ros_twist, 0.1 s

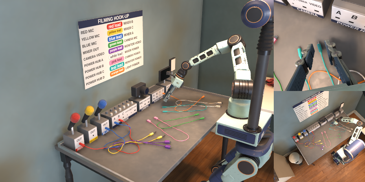R 587 -111 79, 41 29 -87, 59 -81 0, 32. Base. Camera -370 1453 899, 57 -73 -39, -79 -61 -3

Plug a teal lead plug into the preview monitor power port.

twist: {linear: {x: -0.008, y: 0.014, z: -0.036}, angular: {x: 0.01, y: 0.02, z: 0.06}}
gripper: {position: 0.032}
cmd_vel: {linear: {x: 0.000, y: 0.000}, angular: {z: 0.00}}
